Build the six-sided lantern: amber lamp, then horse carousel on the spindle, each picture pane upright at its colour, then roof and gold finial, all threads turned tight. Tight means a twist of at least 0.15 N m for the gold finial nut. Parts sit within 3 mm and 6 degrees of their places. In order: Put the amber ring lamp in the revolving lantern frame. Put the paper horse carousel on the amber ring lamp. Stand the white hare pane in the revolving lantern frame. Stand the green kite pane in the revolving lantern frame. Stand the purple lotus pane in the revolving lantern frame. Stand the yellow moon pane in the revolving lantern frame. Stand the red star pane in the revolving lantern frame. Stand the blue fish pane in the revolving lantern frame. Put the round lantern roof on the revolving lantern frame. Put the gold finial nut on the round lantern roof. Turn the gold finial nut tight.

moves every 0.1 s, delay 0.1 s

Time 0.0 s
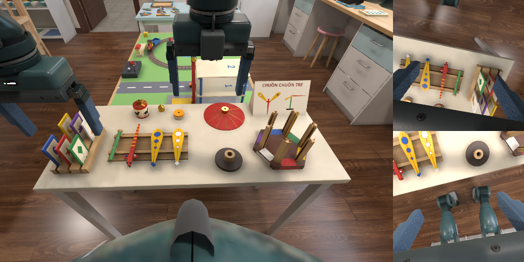C547 R506556327501600500600499500110e577513305 L441563308500600501400500499110e386491259

hold
B502498495
B506493483
B512486467
B517480451
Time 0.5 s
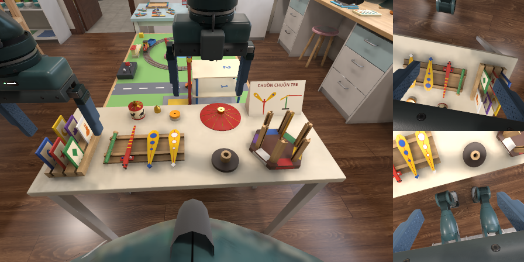C547 R507556327501600500600499500110e576513306 L441563308500600501400500499110e386491258

B521475440
B524471431
B526469428
B525470430
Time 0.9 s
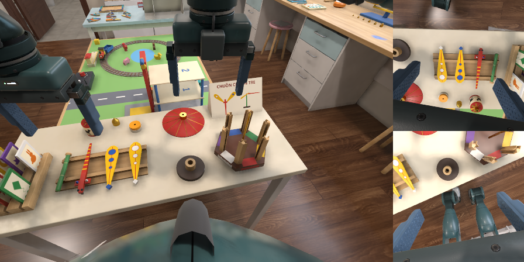C547 R507556327501600500600499500110e573513306 L441563308500600501400500499110e384491255

B522472435
B518477446
B514483459
B509490474
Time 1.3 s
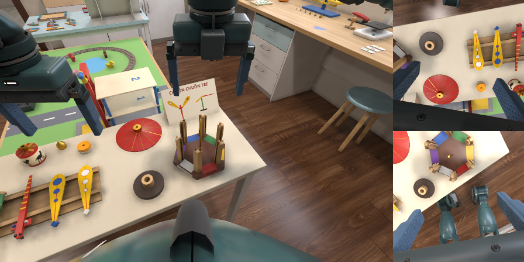C547 R506556327501600500600499500110e574513305 L441563308500600500400500499110e385491257

hold
hold
hold
hold
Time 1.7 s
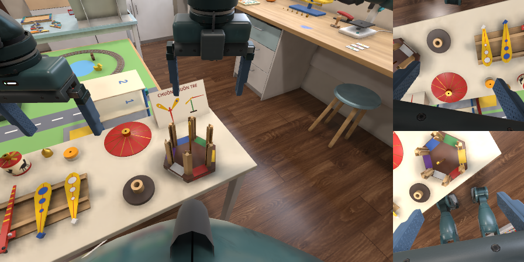C547 R506556327501600500600499500110e577513305 L441563308500600501400500499110e387491260

hold
hold
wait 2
L499500501500499500500
L496498502501498500500
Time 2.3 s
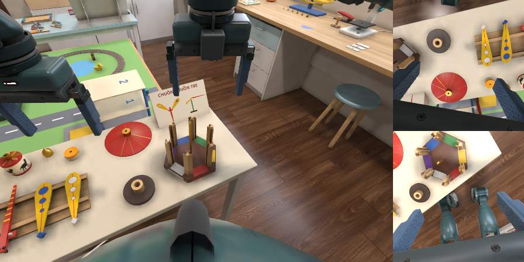C547 R506556327501600500600499500110e577513305 L441563308500600501400500499110e386491259

L493497504501496499500
L490495505502493498500e495501491
L487494507503491498500e495501488
L484493508503489498500e494502486
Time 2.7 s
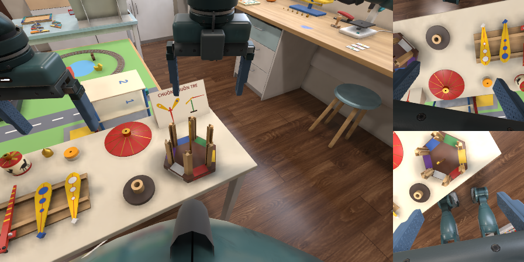C547 R506556327501600500600499500110e577513305 L438562310502600502400502493110e385492257

L480493508503487497500e492504484
L477491509504486496500e490505481
L474490509505484495500e489508480
L471491509504483494500e488510479
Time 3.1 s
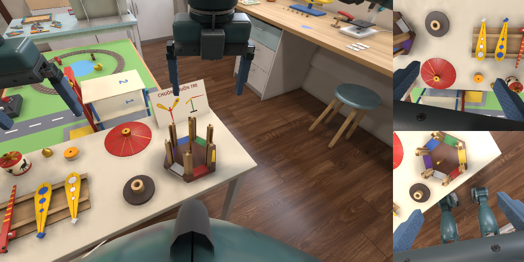C547 R506556327501600500600499500110e577513305 L430559313505600508403507476110e381493251

L469492509504481493500e488512478
L467493508504480492500e488515478
L466494507504480491500e487518478
L466497506504479489500e487521479
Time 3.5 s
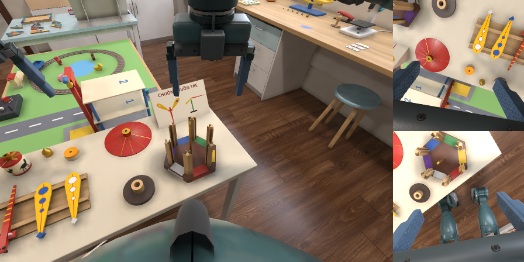C547 R506556327501600500600499500110e577513305 L418555317513598516415519452110e376499242

L467500506503479488500e488523481
L467503506503480488500e488526483
L469506506502481487500e489528486
L473510506501481486500e490529490
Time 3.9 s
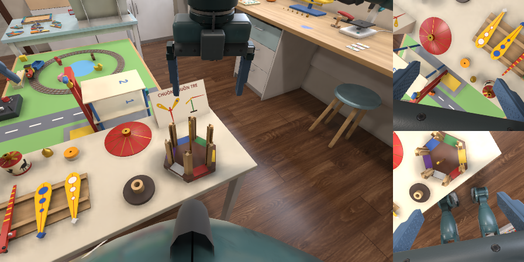C547 R506556327501600500600499500110e577513305 L402555320525593528441537429110e369512232

L477514508500482485500e490533494
L481517510499483485500e491534499
L486519512498485485500e493533504
L492521514497487485500e494532509
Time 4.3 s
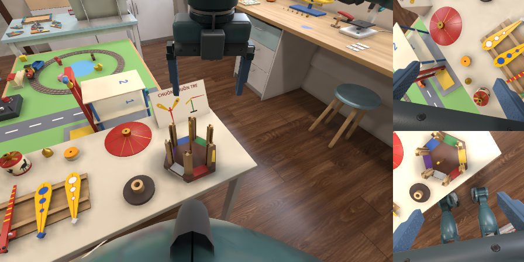C547 R506556327501600500600499500110e577513305 L393561324537586535470547417110e366526231

L498521517496489486500e495531514
L503522520496490487500e496527519
L508522522495492488500e499525522
Re500501500 L512519524494493489500e501521526
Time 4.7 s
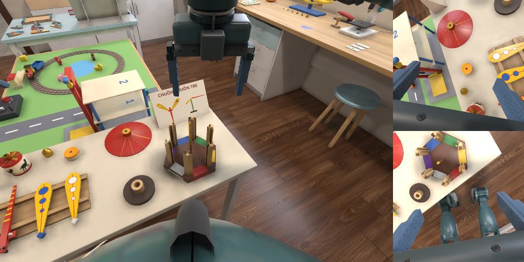C547 R507556327501600500600499500110e577513305 L392570332549579537494545411110e365538238

L515517526494494491500e502518529
L518513528494495494500e504512532
L520512527493497496500e505506532
L520508526494497498500e507501533
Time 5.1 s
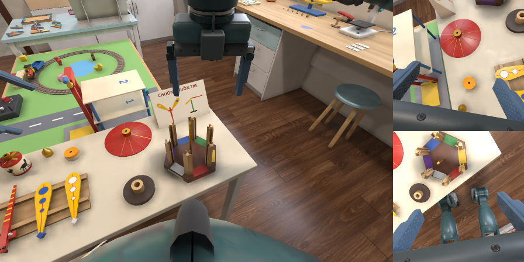C547 R506557327501600500600499500110e577513305 L398576341555576534505538408110e366543248

L518505525494498500500e508497531
L516503522495499502500e508491530
L512500519496500505500e508487527
Re500501500 L508499515496501509500e509485523
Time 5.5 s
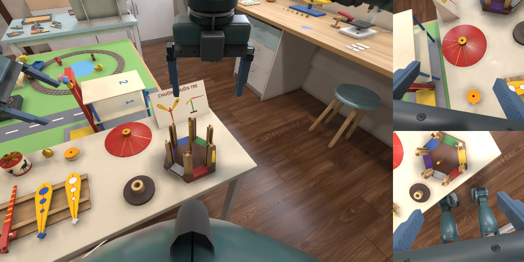C547 R506557327501600500600499500110e577513305 L406579351555579528507529405110e369542261

L503499509496503511500e509483519
L497499504496506513500e509481517
L492498500496508515500e508479512
L487497496496509516500e507481509
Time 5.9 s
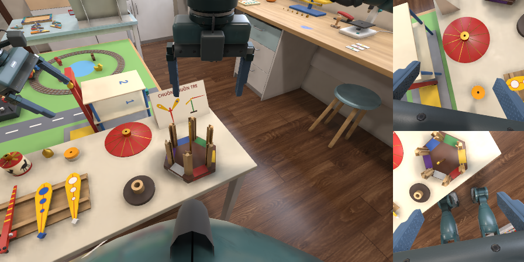C547 R506556327501600500600499500110e577513305 L407578356541589520497524403110e374532271

L484495493496509516500e506481507
L481495490495509515500e505483504
L481494490495508514500e504484501
L481494489495507513500e504485502
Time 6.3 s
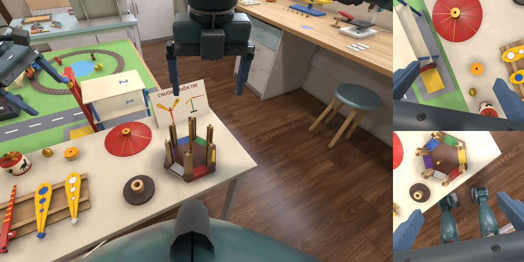C547 R506556327501600500600499500110e577513305 L400576353522597511480515403110e376525273

L481493490496507512500e503486500
L483493491496506510500e503488499
L485494492496505508500e503490500
L488495493497504507500e502492500
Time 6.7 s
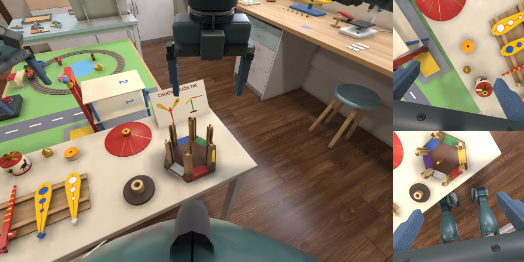C547 R506556327501600500600499500110e577513305 L392573349507600503470505405110e377520273

L491496494497502505500
L495497496498501503500
L497498499
L499499500
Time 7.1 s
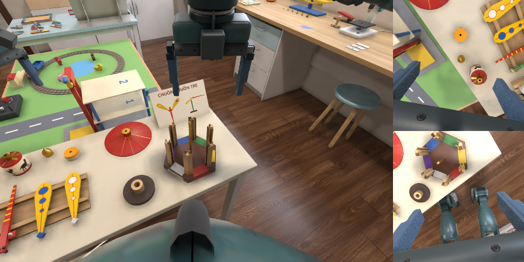C547 R506556327501600500600499500110e577513305 L389572347501600500467500406110e378519273

L500500500
hold
hold
R509501500 L501509500500500499460
R520503501 L502520500499500497460
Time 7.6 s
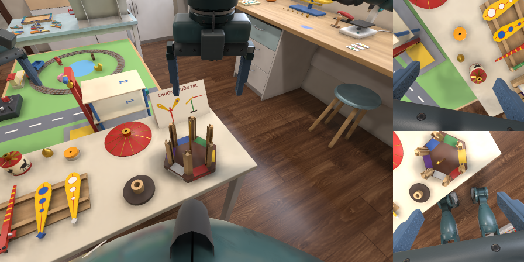C547 R506556327501600500600499500110e577513305 L389571347500600500466500406110e378519273

R537506502 L503538499498500494460
R551509502e546508483 L504552500497500492464
R562510502 L504563500496500490500e502521510
R566510502 L505565500497500490500
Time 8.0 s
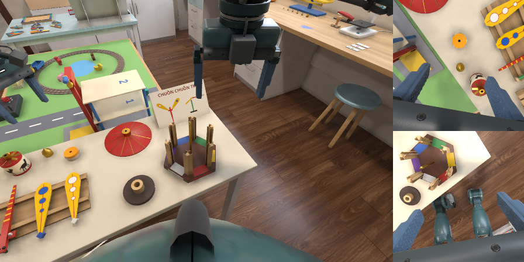C547 R524559327501600500600499500110e595517299 L390589347510599496466500406073e378526276

R568511502500500500500 L505564499497500490500
R567511501 L505560499497500490500
R564510502 L503546500498500493500
R557508502500500500500e531510467 L502530500499500496500
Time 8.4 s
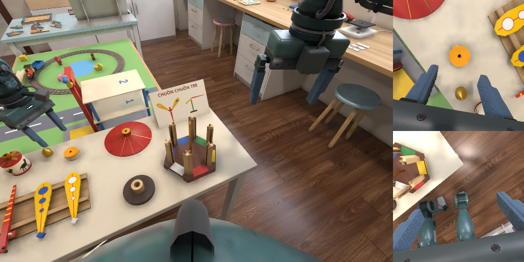C547 R549563327500600500600500500110e611522288 L392612347523597491466499406060e379535280

R545507501 L501515500500500498500
R530505500 L500505500500500499500
R515503501
R505500501
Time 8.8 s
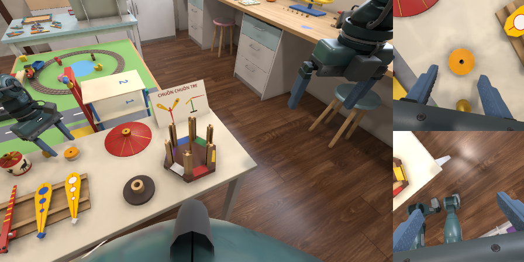C547 R568567327499600500600501501110e621527277 L393621347526596490466500406060e381540283

hold
hold
hold
hold
R499500500
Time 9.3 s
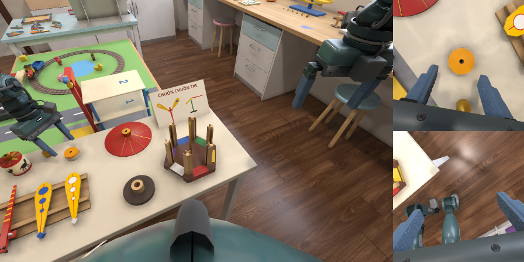C547 R569567327500600500600500500110e621527276 L393621347526596490466500406060e381540283

hold
hold
hold
L506506497
L511512495
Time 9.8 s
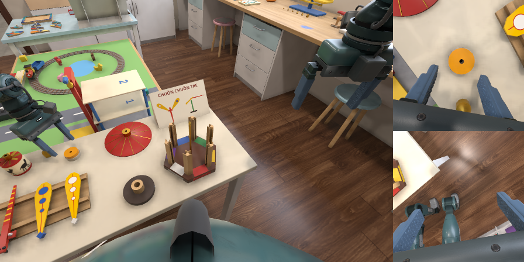C547 R569567327500600500600500500110e621527276 L393621347526596490466500406060e381540283

L510518495
L505520497
L502515498
hold
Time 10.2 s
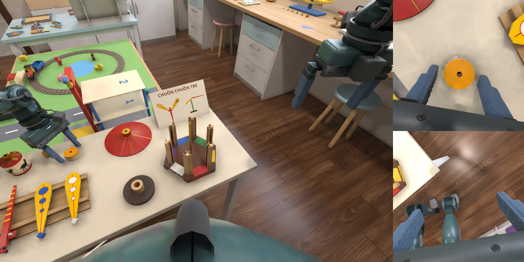C547 R569567327500600500600500500110e621527276 L396629345526596490466500406060e381543283

hold
hold
L500500500500500499479
hold
L500500500500500500500
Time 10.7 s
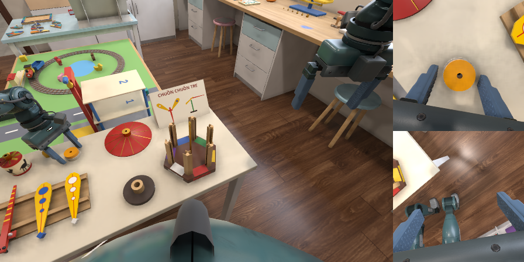C547 R569567327500600500600500500110e621527276 L396629345527596490466500406056e381543283

hold
hold
hold
L502496500
L505490500
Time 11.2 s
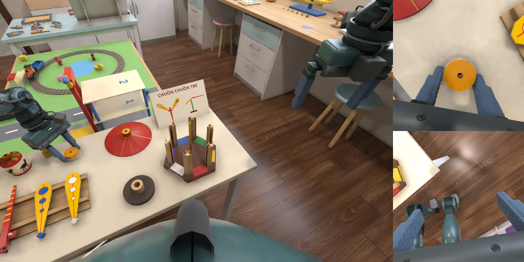C547 R569567327500600500600500500110e621527276 L396629345527596490466500406044e381543283

L514480500500499500500
Re500500500 L529471500500497500500e497480496
L543464500500496500500
L550462499500496500500
